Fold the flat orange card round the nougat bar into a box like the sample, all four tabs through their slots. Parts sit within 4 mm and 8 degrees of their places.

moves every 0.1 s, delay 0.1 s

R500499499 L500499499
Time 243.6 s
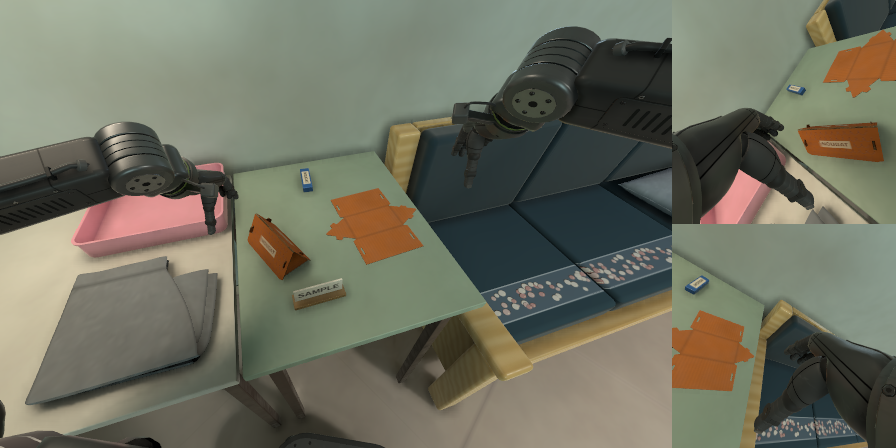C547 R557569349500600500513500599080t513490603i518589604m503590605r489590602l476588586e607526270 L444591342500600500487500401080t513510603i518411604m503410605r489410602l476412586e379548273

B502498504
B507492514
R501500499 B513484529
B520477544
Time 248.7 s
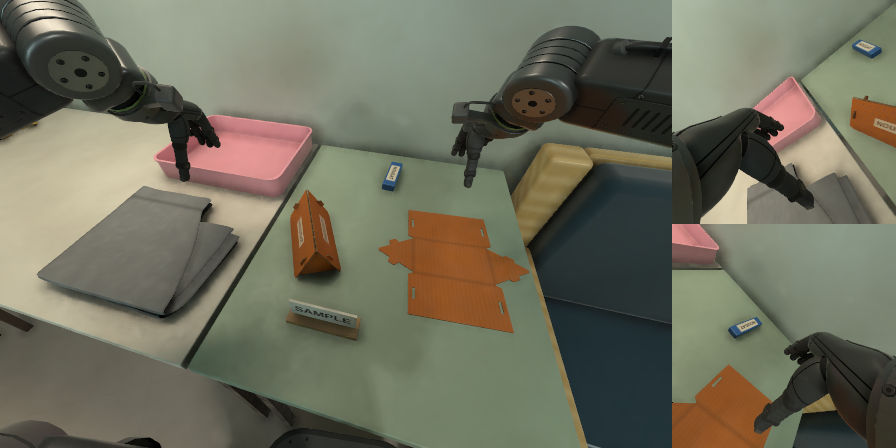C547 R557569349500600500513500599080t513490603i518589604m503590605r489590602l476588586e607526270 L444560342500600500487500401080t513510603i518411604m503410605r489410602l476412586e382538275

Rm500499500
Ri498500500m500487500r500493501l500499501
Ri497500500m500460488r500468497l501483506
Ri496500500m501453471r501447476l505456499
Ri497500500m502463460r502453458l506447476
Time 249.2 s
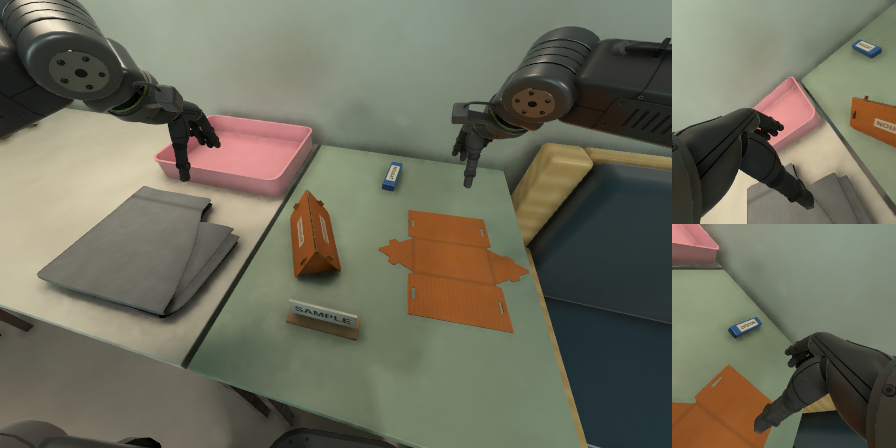C547 R557569349500600500513500599069t513490603i515589604m503553595r490559599l478570592e607526270 L444561342500600500487500401080t513510603i518411604m503410605r489410602l476412586e382538275

Ri498500500m502483468r502475460l504463460
Rr500495476l501487465
Rr500499493l500499484
Rr500500495l501500495
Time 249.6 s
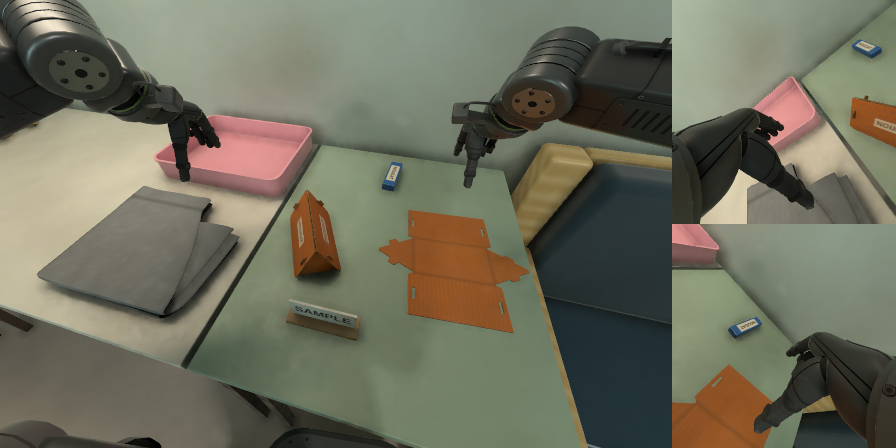C547 R557569349500600500513500599060t513489603i513589604m505537563r491534559l482533552e607526270 L444561342500600500487500401080t513510603i518411604m503410605r489410602l476412586e382538275

Rm500500499r501500498l501500498 Lm500501500
Li499500500m500513500r500507501l500501501
Rr500500499 Li497500500m500540488r500532497l501517506
Li496500500m501547471r501553476l505544499
Li496500500m502537460r502548460l506553476
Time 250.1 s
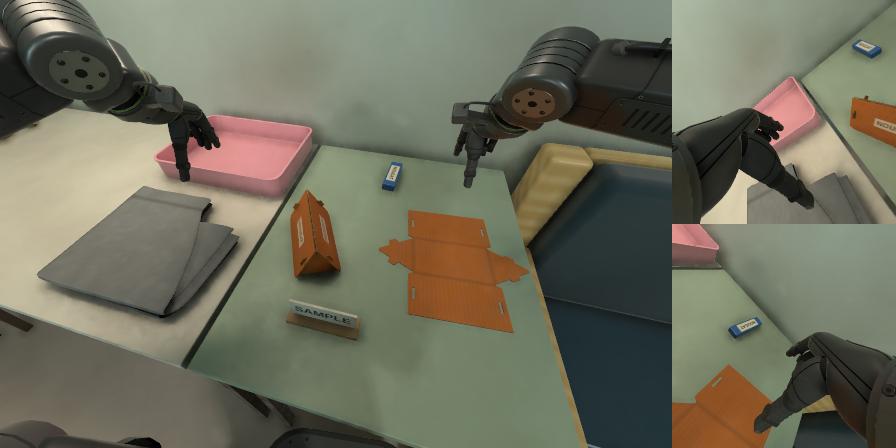C547 R557569349500600500513500599060t513489603i513589604m505537562r492534556l482533550e607526270 L444561342500600500487500401074t513510603i516411604m503437601r489429602l477421590e382538275

Lm502517468r502525458l504537460
Lr501505474
Lr500500492l500500484
Lr500500496l501499495
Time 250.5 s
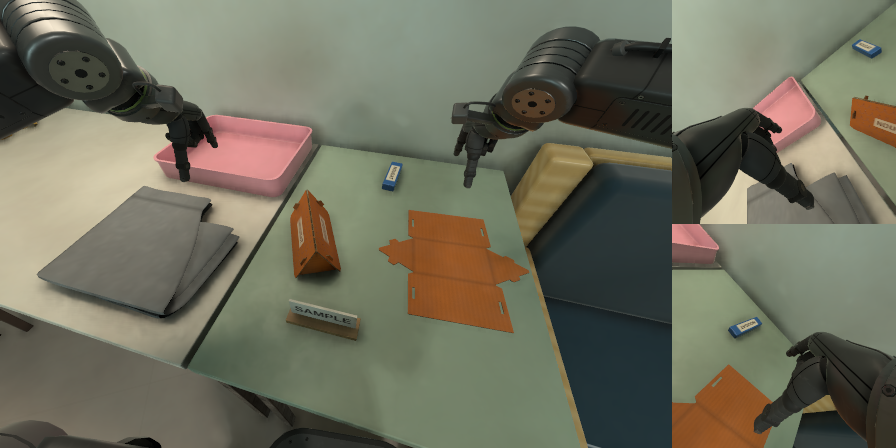C547 R557569349500600500513500599060t513489603i513589604m505537562r492534556l482533550e607526270 L444561342500600500487500401060t513511603i513412604m505463563r492466557l482467552e382538275

R504501496t500503501i500497501 L506502497t500498501i500503501m500500499
R509503491t500511503i500489503m500500498r500500498l500500499 L515505495t500493502i500508502m500500498l500500498e505492505
R516507484499501500500t500504501i500497501m499500500r500500499l499500500 L529510493499501500500t500496501i500502501m500500499e510484510
R522510477t500514503i500486503m500500499r500500499l500500499 L542513490t500490502i500510502m500500499r500500499l500500499e517475515
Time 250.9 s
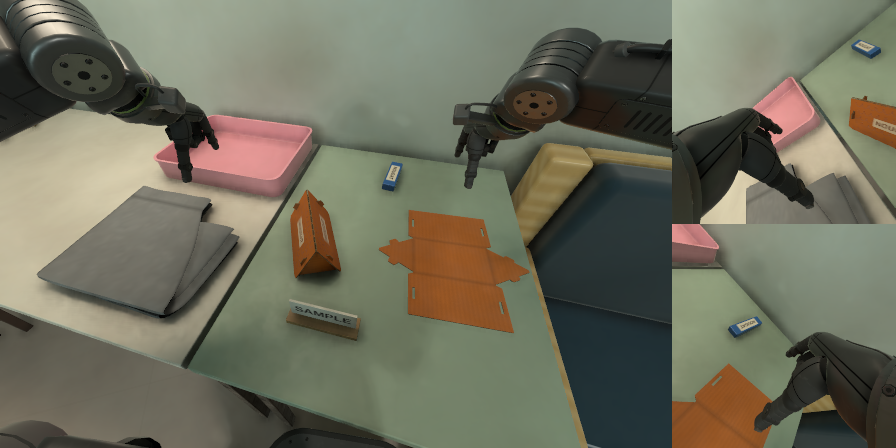C547 R559570347500600500514500599050t513496605i513582606m505537561r492534555l482533549e609526269 L447562341500600500486500401052t513506605i513420606m505463562r492466555l482467550e383537276

R528512472498501500500t500499499i500501499m500500501r500500501l500500501 L553517488499502500500t500499500i500497499m500500501r500500501e525465519
R533514467498501501500t500504501i500496501r500501500l501500500 L561521486499501500500t500493502i500504501m499500500r500500499e533461524
R537516463t500513501i500487501m500500498r500501498l500500499 L566523485498501500500t500482502i500513501m500500498r500500498l500500498e542459528
R539518460498502501500t500499499i500503498m500500501r500500501l501500500 L568524484498501500500t500500499i500496498m500500501r500499500l500500501e550461531
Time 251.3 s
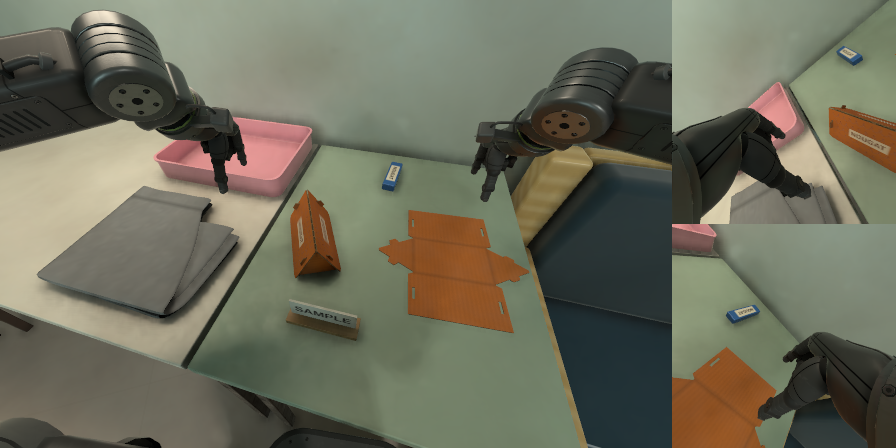C547 R566574340500600498515502599045t513499606i513578607m505537562r492534555l482533550e616530259 L462567338500600498485498401045t513501606i513423607m505463562r492466555l482467550e392526283

R540519459t500497497m500500501r500500501l500500501 L570524484t500503496i500494497m500500501r500500501e555467534
R540518459t500493495i500509495l500500501 L570525484499502500500i500490495e559475536
R539519459498501500500t500500493i500500493 L570525484t500501493i500499493e563483536
R539521460t500510499i500491501m500500499r500500499l500500499 L570525484499502500500t500491500i500509501m500500499r500500499l500500499e566490535
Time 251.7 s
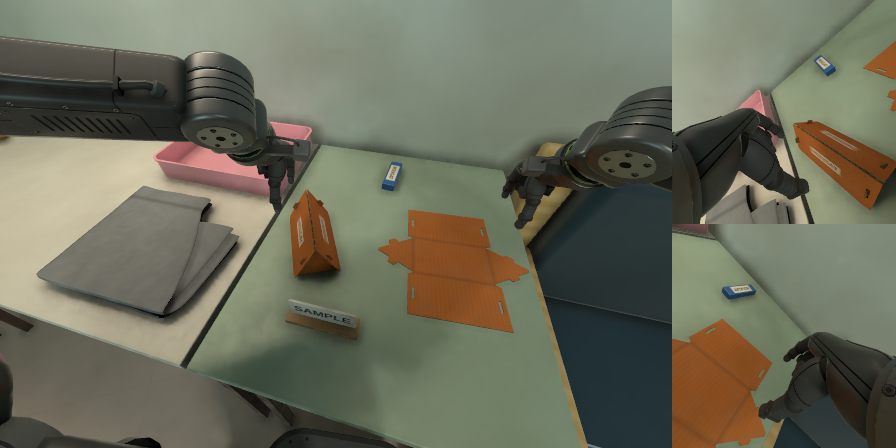C547 R578579327499600497516503599045t513500603i513579604m505537563r492534556l482533550e624538244 L482575334499600497484496401045t513500603i513421604m505463562r492466556l482467550e409516293

R537525462498501500500t501520499i501480499m500500497r500500497l501500498 L570526484t500500499i500500498m501500500r499500500l501500500e569496532
R534531465498501500500t500500497i500498495m500500499r500499500l501500500 L569528484498501499500t500498496i500502495r499500500e570502529
R528538471498501500500t499495494i499504493m500500501r500500501l500500501 L563535485t500501493i500499493r500500501e567509526
R520543478498501500500t499491494i499510493 L554544487498502499500t500498494i500502494e561518524
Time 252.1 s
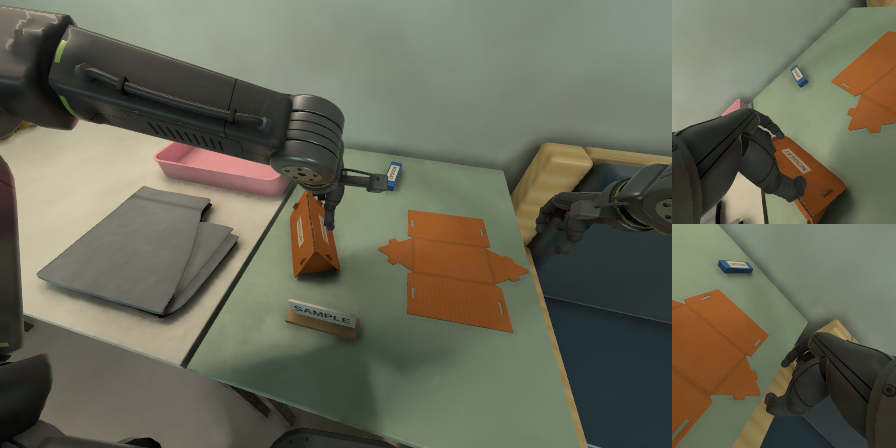C547 R590587316499600496517504598028t513511601i514566601m505537561r492534554l482533549e628548230 L504583329498600495483495402039t513496600i513426600m506464562r491466555l482467550e430515303

R512544485498501500500t499499494i499501494 L540551490t500497494i500503494m499500500e549523521
R506540491498501500500t500503494i500497494 L526553493499502499500t500496496i500504496
R502534495t500505495i500496496 L514549496t500490499i501509499m500500499r500500498l500500499
R500527497t501505498i501497500 L506540498t499500499i499501498m500499500r500500499
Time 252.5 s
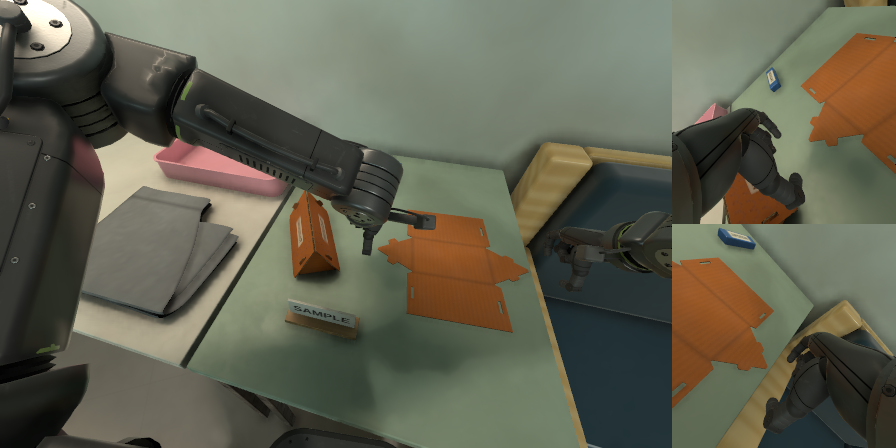C547 R594602311498600494518507598032t513508592i513570592m505537563r492534556l482533550e628552225 L516600326498600493481493402031t513491593i513431593m505464562r492466556l482467550e443523309

R499519499t501510499i502490498m500500498r500500498l501500498 L502528499t500497498i500502499m501500500
R499511499t500501499i500499499m500500499r500500499l501500500 L500516499t500489497i501510497m500500499r500500499l500500499
Rt500504499i500495498l500500499 L499507499t500500498i500499499m500500501r500500501l500500501
Rt500496499i499504500m500500501r500500501l500500501 Lt500502499i500498499
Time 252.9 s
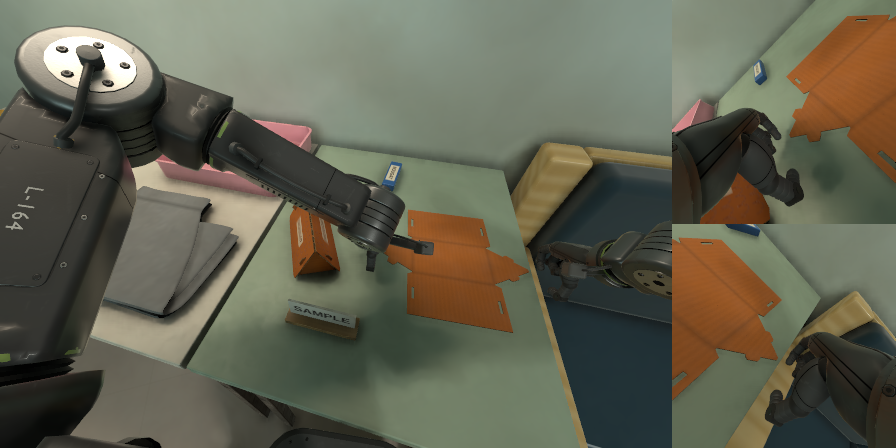C547 R594607311498600493518507598025t513513591i513565591m505537561r492534555l482533550e628553226 L517607326499600493481493402020t513483591i514438592m505463562r492466554l482467549e445527311

Lm500500501
Rt500497500
hold
hold
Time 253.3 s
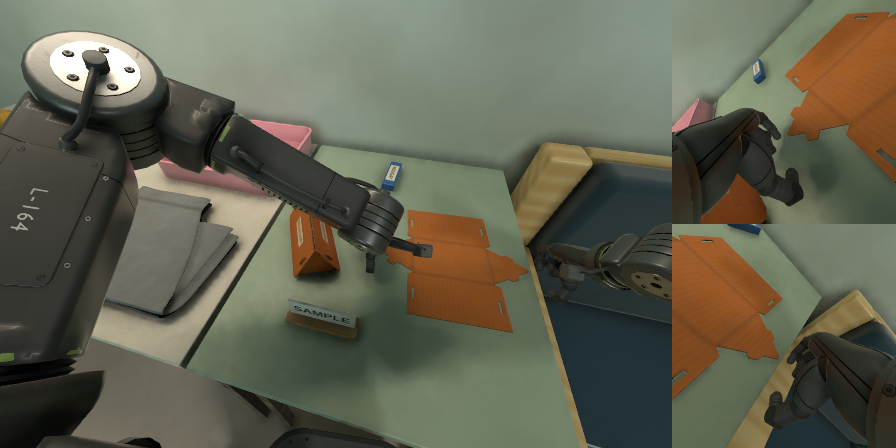C547 R594607311498600493518507598028t513511591i513567591m505537562r492534555l482533550e628553226 L517607326499600494481493402029t513489591i513432591m505463563r492466556l482467550e445527311

hold
R499498499 L498499499
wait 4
R496502500 L500503499
R494506499 L500506498
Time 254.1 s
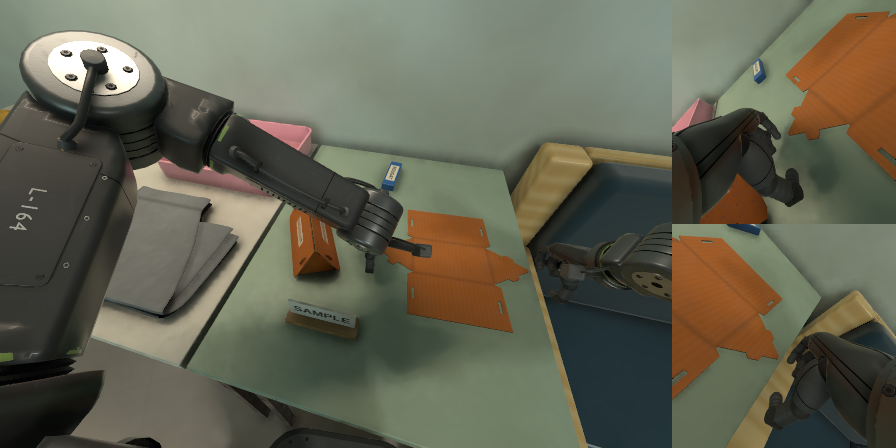C547 R594607311498600493518507598028t513511591i513567591m505537562r492534555l482533550e628553226 L517607326499600494481493402029t513489591i513432591m505463563r492466556l482467550e445527311

R493508499 L501509498
R495508499 L500508498
R497506499500501500500 L500506499
L499504499
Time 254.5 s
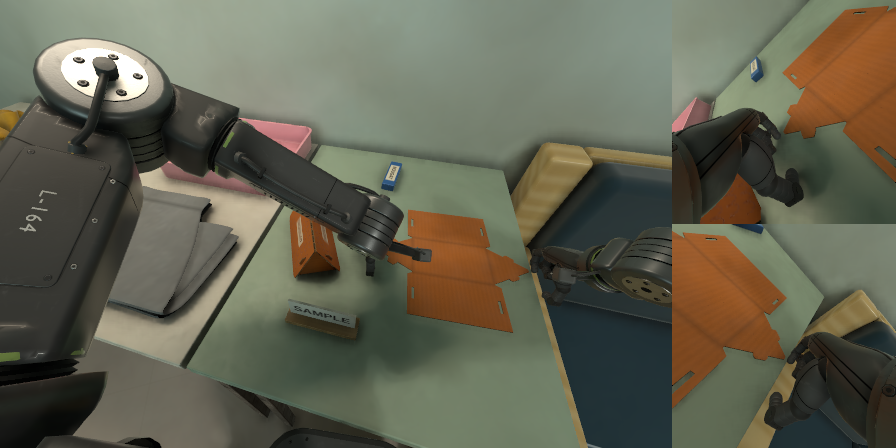C547 R593610311498600493518507598028t513511591i513567591m505537562r492534555l482533550e628553227 L517610326499600494481493402029t513489591i513432591m505463563r492466556l482467550e446529311

hold
R499501499
hold
Ri500501501
hold
Li499500501
L500501499
R498499500 L502500499
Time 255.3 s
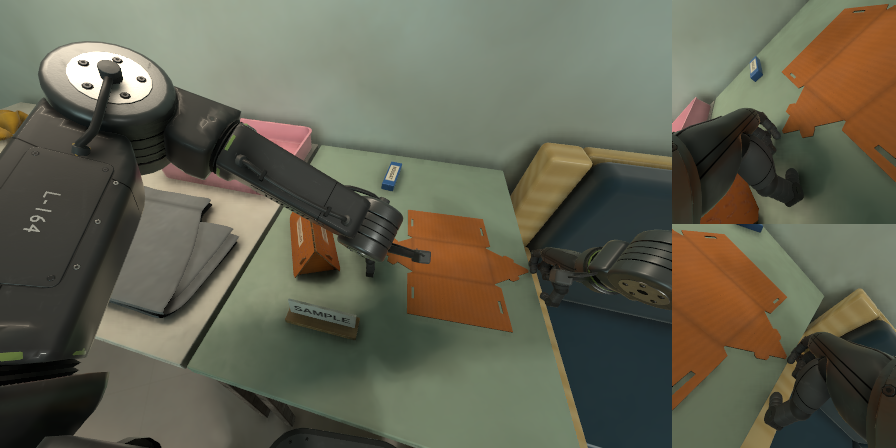C546 R593610311498600494519506598028t513511591i513567591m505537562r492534555l482533550e628553227 L517610326499600494481494402029t513489591i513432591m505463563r492466556l482467550e446529312

R496499500 L504499498
R495498501 L506499498
R495499501i500501501 L505499498
R495498500 L503499499i500500501
